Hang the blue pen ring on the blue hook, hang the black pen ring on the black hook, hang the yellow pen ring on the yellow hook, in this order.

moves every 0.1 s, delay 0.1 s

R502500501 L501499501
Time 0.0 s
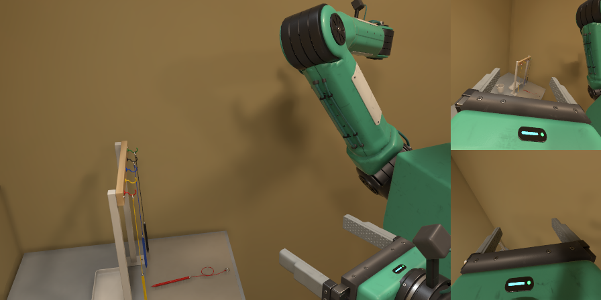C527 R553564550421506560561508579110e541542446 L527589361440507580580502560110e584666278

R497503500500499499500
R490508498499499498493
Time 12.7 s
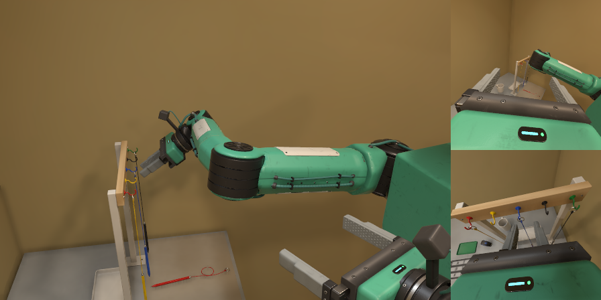C527 R440649512419558489486500599033e505602430 L528589361440507580580502560110e584666278

R492500552500510500500e489502534
R486500547500509500500
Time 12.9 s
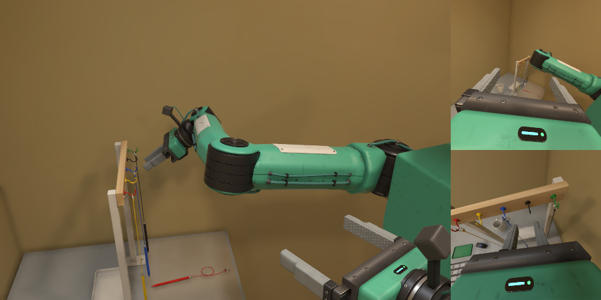C527 R441649522419558494492500600033e503603437 L528589361440507580580502560110e584666278

R486500533500506501500
R489500518501504501500
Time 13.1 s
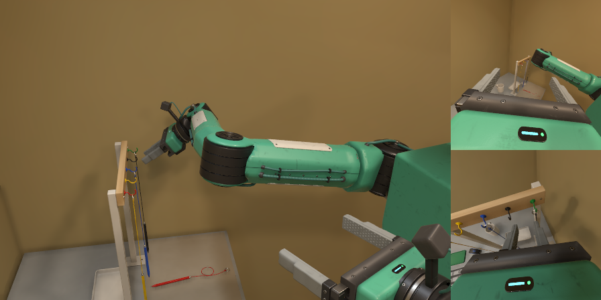C527 R437650533419558499499500600033e501603444 L527589361440507580580502560110e584666278

R495499507
hold
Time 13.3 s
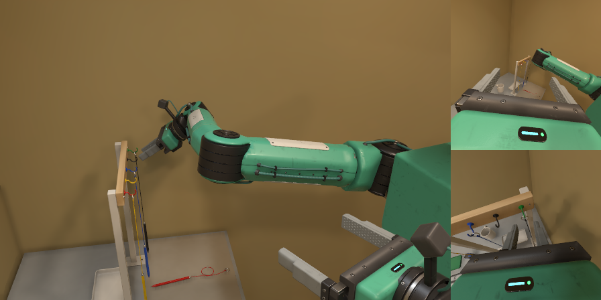C527 R434650537418558501502500600033e500604448 L527589362440507580580502560110e584666278

hold
hold
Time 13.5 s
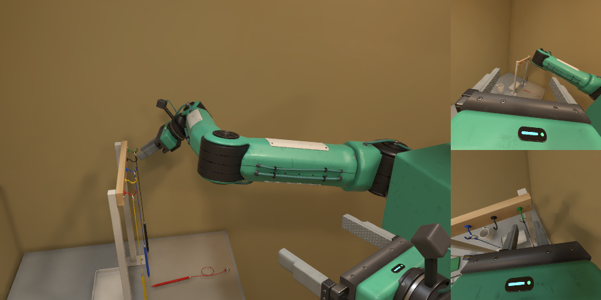C527 R434650538418557502502500600033e500605448 L527589361440507580580502560110e584666278

R498500500
R495500499
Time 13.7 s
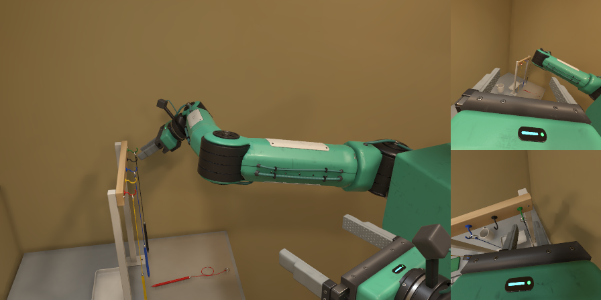C527 R434650538418557502503499600033e500605448 L527589361440507580580502560110e584666278

R492501498
R490501498
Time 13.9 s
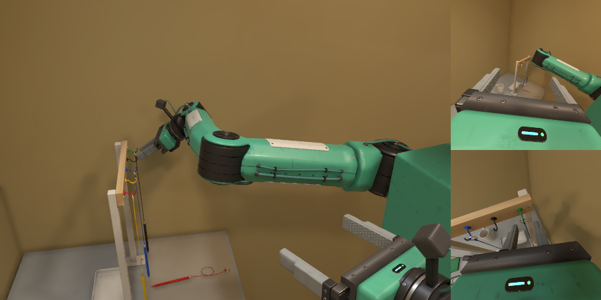C527 R433650538418557502502499600033e500605448 L527589361440507580580502560110e584666278

R491501498
R494500499
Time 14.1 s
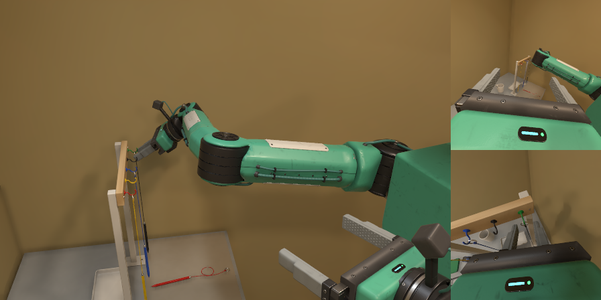C527 R430651537418557502502499600033e500606448 L527589361440507580580502560110e584666278

R498499499
hold
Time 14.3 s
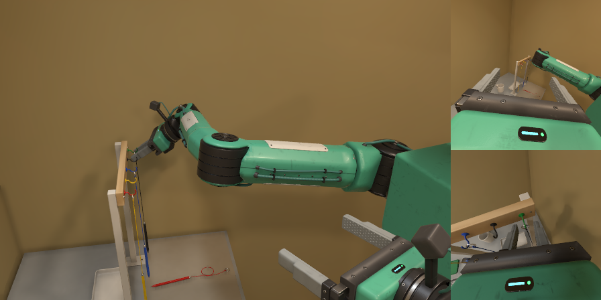C527 R428651537418557502503499600033e499606448 L527589361440507580580502560110e584666278

hold
R501498500500500500496
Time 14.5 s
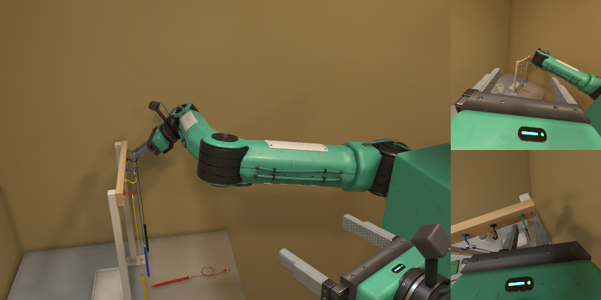C527 R428651537418557502503499600033e499607448 L527589361440507580580502560110e584666278

hold
R501499500500500500481
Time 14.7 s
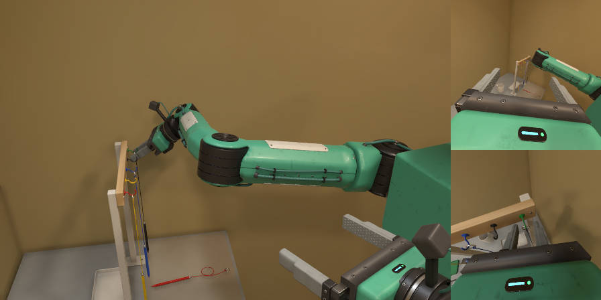C527 R428651537418557502502499600029e499606448 L527589361440507580580502560110e584666278

R502499500
hold
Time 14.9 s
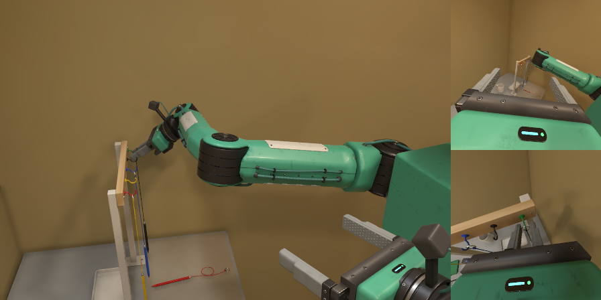C527 R428651537418558502502499600017e499606448 L527589361440507580580502560110e584666278

hold
R502499500500500500493
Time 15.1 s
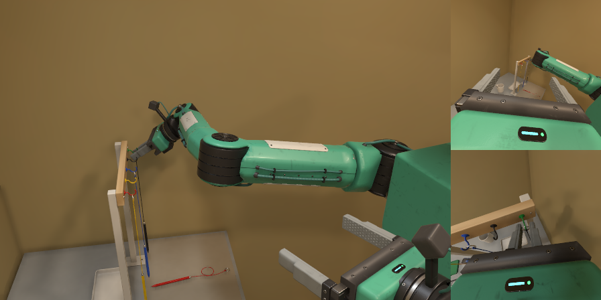C527 R428651537418558502502499600016e499606448 L527589361440507580580502560110e584666278

hold
hold
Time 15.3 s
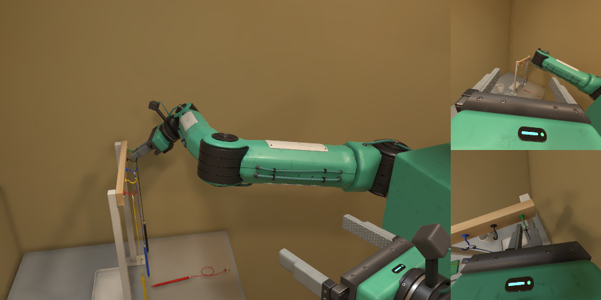C527 R428651537418558502502499600016e499606448 L527589361440507580580502560110e584666278

R502498499499499494500
R502497499499498488500
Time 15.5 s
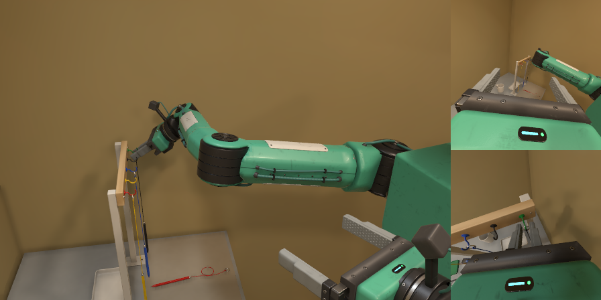C527 R428651537418558502502499600016e499606448 L527589361440507580580502560110e584666278

R503496500500498484500
R504496500500498482500
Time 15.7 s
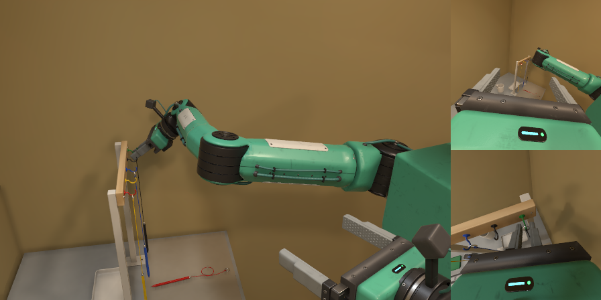C527 R428651537423564501501500600016e499606449 L527589361440507580580502560110e584666278

R504496500500498481500
R504496500501497482500
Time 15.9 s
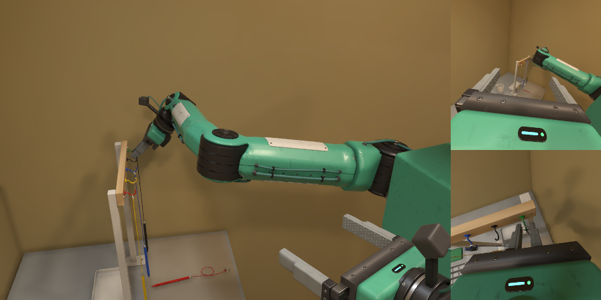C527 R429650537433574500500500600016e499605451 L527589361440507580580502560110e584666278

R505496500501497481500
R505496500500498482500
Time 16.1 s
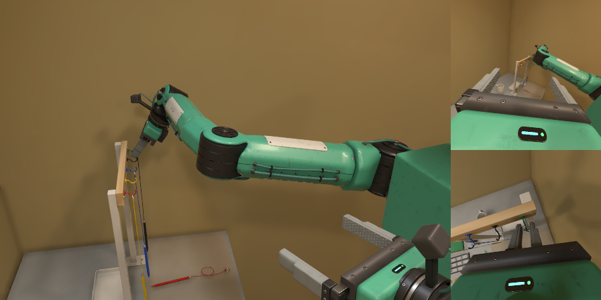C527 R429650537444583499498500600016e499605453 L527589361440507580580502560110e584666278

R505495500500498485500
R504494500500498488500
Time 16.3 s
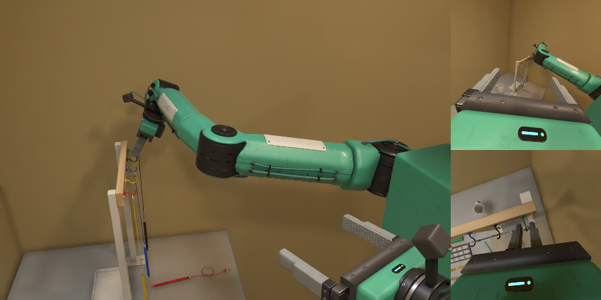C527 R430649537458591498496500600016e498605458 L527589361440507580580502560110e584666278

R504493500
R504492499
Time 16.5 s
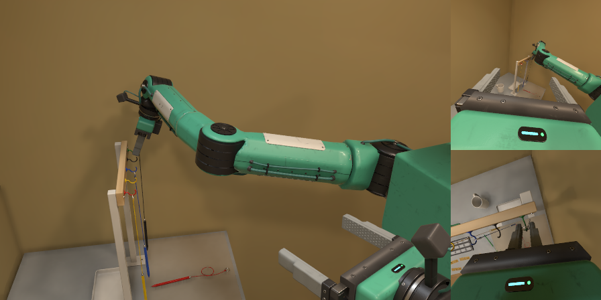C527 R431648537464593498495500600016e498605459 L527589361440507580580502560110e584666278

R505491499
R507491499500500500500
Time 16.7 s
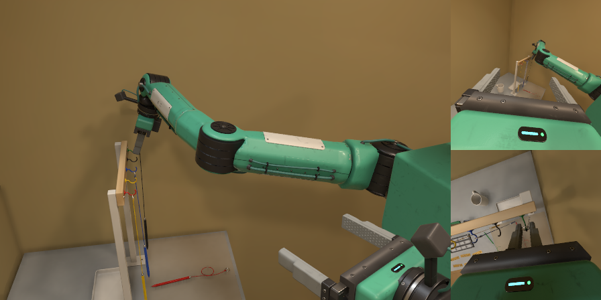C527 R431647537466594498495500600016e498604459 L527589361440507580580502560110e584666278

R510491497500499500500
R513491494500498500500
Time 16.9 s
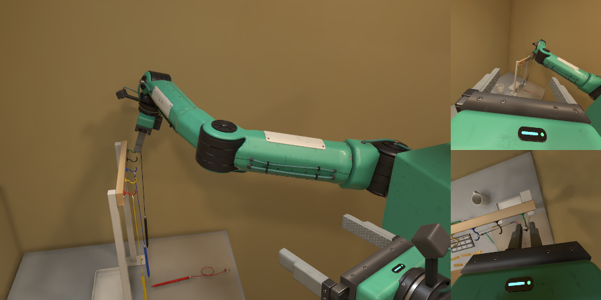C527 R432645537466594498495500600016e499604459 L527589361440507580580502560110e584666278

R513493489500497500500
R511494486500497500500
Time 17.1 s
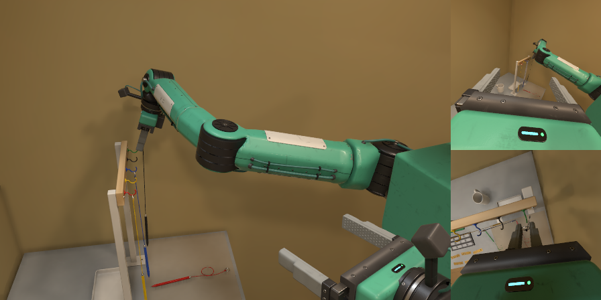C527 R435644536466594498493500600016e499603457 L527589361440507580580502560110e584666278

R508496483500497500500 L502499499
R506498482500496499500
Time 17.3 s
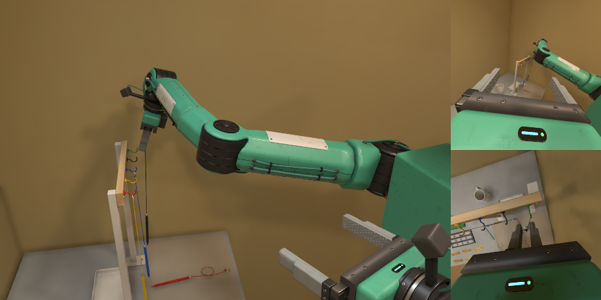C527 R437643532465594497490500600016e500602452 L527589361440507580580502560110e584666278

R504500482500496499500
R501501483500496500500
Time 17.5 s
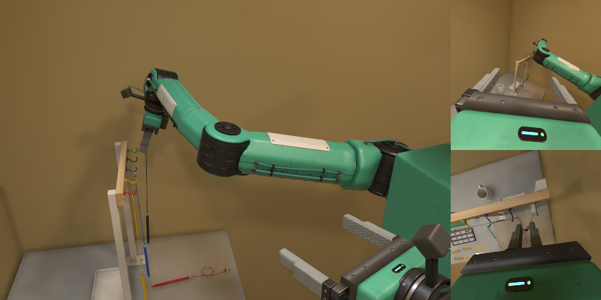C527 R438643529466594496488500599016e500602451 L527589361440507580580502560110e584666278

R497503485500497500500
R494505488500498500500
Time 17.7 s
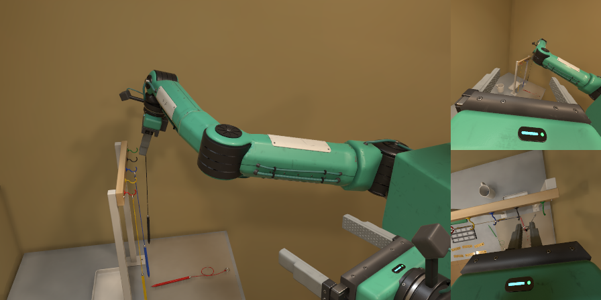C527 R438643525466594495485500599016e501602447 L527589361440507580580502560110e584666278

R496503493
hold
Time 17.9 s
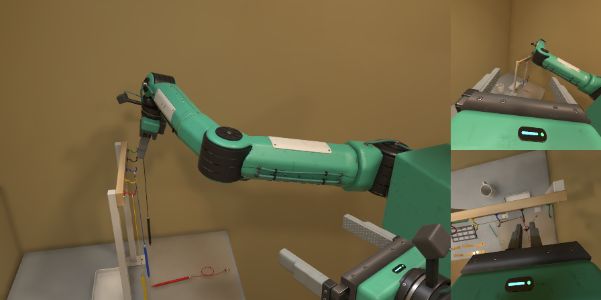C527 R436644523467594495484500599016e501603447 L527589361440507580580502560110e584666278

hold
hold
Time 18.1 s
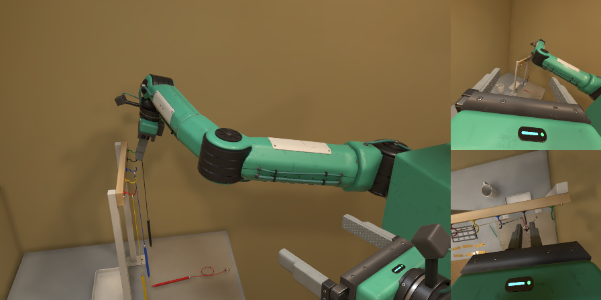C527 R436645523467594495484500599016e501603446 L527589361440507580580502560110e584666278

hold
hold
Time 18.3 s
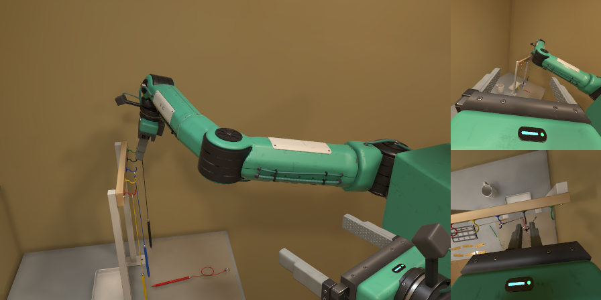C527 R436645523466594494484500599016e501603446 L527589361440507580580502560110e584666278

hold
R499502500
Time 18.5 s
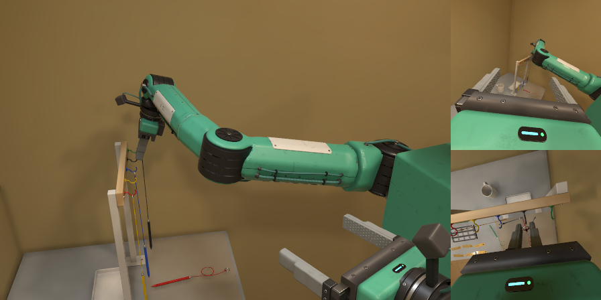C527 R436644523466594494484500599016e501603446 L527589361440507580580502560110e584666278

R498504499
R498505499500499500500
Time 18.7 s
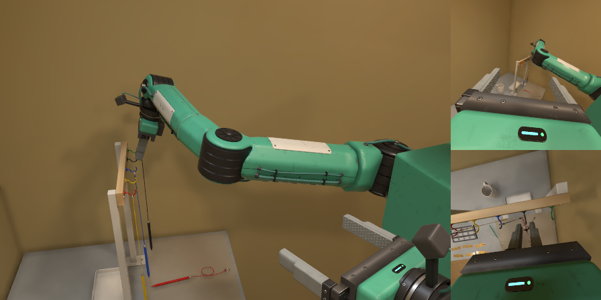C527 R435645523466594494484500599016e500603446 L527589361440507580580502560110e584666278

R498504499
R498504500
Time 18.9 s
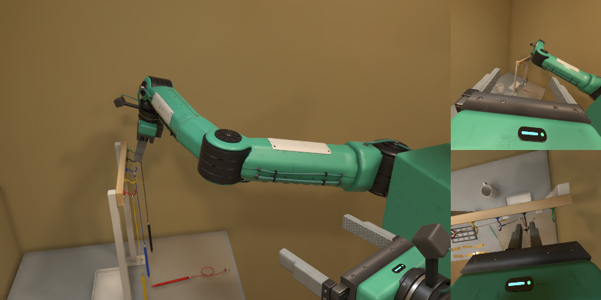C527 R435646522467594494483500599016e500604446 L527589361440507580580502560110e584666278

R499504500500500501500
R500504500499500505500
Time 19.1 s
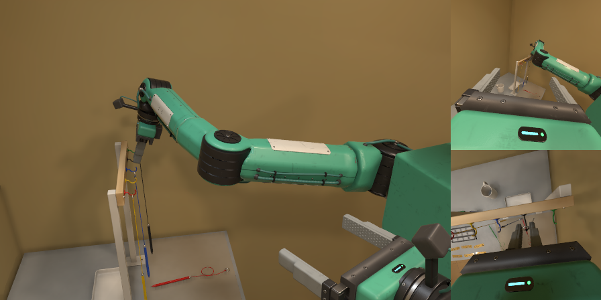C527 R434647522467594494483500599016e500605447 L527589361440507580580502560110e584666278

R500503499499500509500
R499502499498501514500
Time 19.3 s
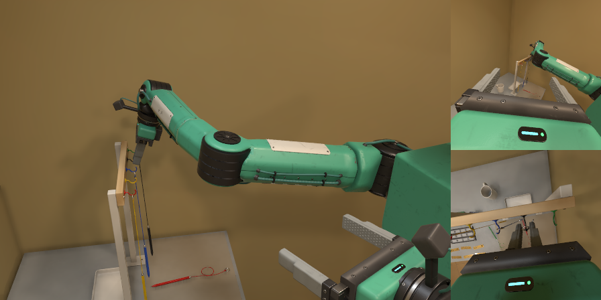C527 R433649522464593494483500598016e500605446 L527589361440507580580502560110e584666278

R498502499497501518500
R499502499497500519500
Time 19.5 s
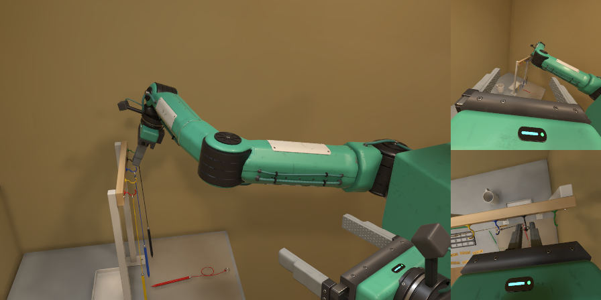C527 R433649522455589493483500599016e501605445 L527589361440507580580502560110e584666278

R498501499497500519500
R498501500497500518500
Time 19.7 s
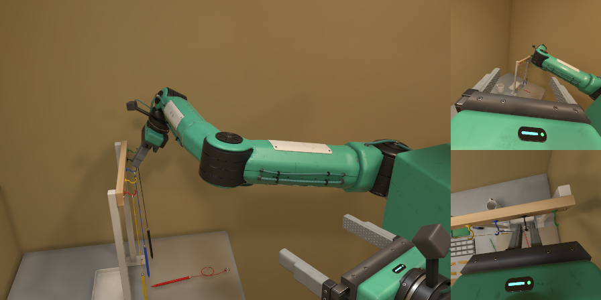C527 R432650522443582490483500599016e501604443 L527589361440507580580502560110e584666278

R498501500497500518500
R499500500497500517500
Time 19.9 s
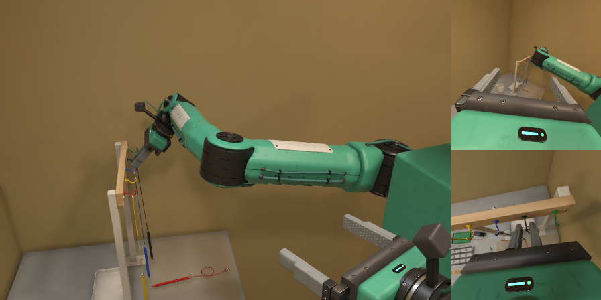C527 R431650522433573489483500599016e501603442 L527589361440507580580502560110e584666278

R500500500497500514500
R501500500499500509500
